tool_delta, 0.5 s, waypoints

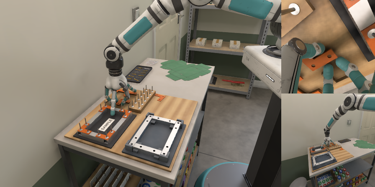R -123 535 857, 0 100 0, -91 0 41, 28, tips 0 -23 147, 113 -36 129, 13 18 146, -13 18 146, -111 -36 131. Base. Camera 560, -1 50 87, 100 3 0

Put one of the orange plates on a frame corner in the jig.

R500500503500500500492t500505500i500500500m498497500r502496500l499499498 B500500500
